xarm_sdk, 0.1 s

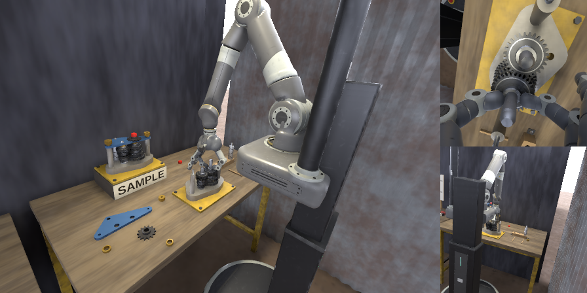R 393 3 124, -8 -2 -100, 96 27 -8, 20, tips 0 -25 159, 30 99 175, 0 18 160, -30 105 172. Base. Camera -159 665 589, 56 -74 -37, -77 -63 9
arm.set_servo_cartesian([393.2, 3.1, 124.3, -175.1, -0.2, 105.7])
arm.set_gripper_position(111)
arm.move_thumb(0.0, -24.8, 158.6)
arm.move_index(30.3, 98.7, 175.2)
arm.move_middle(0.0, 18.4, 160.2)
arm.move_ring(-30.3, 105.4, 172.0)
base.move(0.0, 0.0, 0.0)

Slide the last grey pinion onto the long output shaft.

arm.set_servo_cartesian([393.2, 3.2, 124.3, -175.1, -0.2, 105.7])
arm.set_gripper_position(144)
arm.move_thumb(0.0, -28.3, 158.5)
arm.move_index(30.3, 98.6, 175.3)
arm.move_middle(0.0, 22.6, 160.2)
arm.move_ring(-30.3, 105.0, 172.3)
